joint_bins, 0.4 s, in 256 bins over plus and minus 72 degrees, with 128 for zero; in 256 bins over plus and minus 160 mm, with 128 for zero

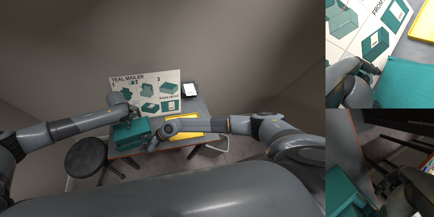R joints 33 43 -80 94 -84 31 7, 347 68 940, 45 76 -47, -83 17 -53, 17, tips 18 24 124, 26 71 125, 6 44 75, -13 40 67. L joints 42 50 -74 105 48 -59 44, 479 110 954, -36 12 -92, -82 42 38, 72, tips 16 14 121, 29 -104 124, 6 -44 75, -13 -40 67. Torso joints 875. Base. Head -9 57. Camera 119 -11 1616, 53 -8 -84, -15 -99 0

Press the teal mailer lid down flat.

126 136 124 139 115 118 133 67 127 126 127 128 128 128 128 128 128 128 128 128 111 134 132 134 97 146 143 181 128 127 128 128 128 128 128 128 128 128 128 128 128 128 128 128 128 128
